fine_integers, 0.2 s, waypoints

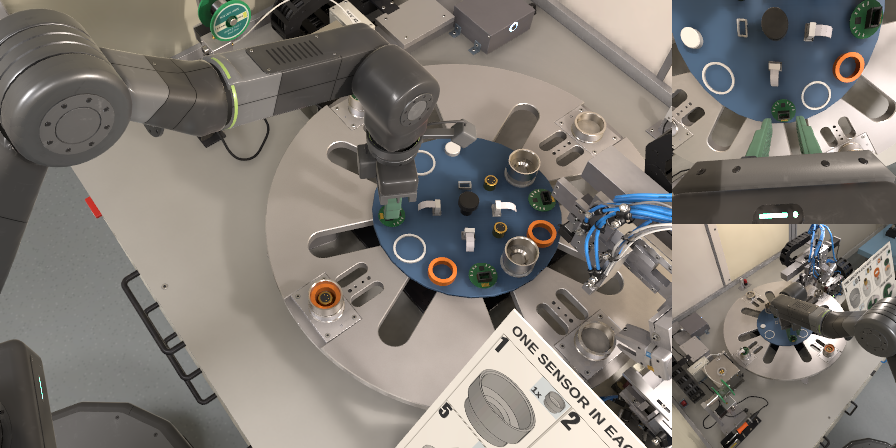R 717 99 60, 0 -1 -100, -26 -97 1, 32. Base. Camera 479 -371 877, 16 48 -86, 93 -36 -3
71681,9906,5955,31077,-4125,-47,3239,0,0,0

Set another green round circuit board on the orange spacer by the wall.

71694,9940,5860,31090,-4215,31,3239,10,-13,-1
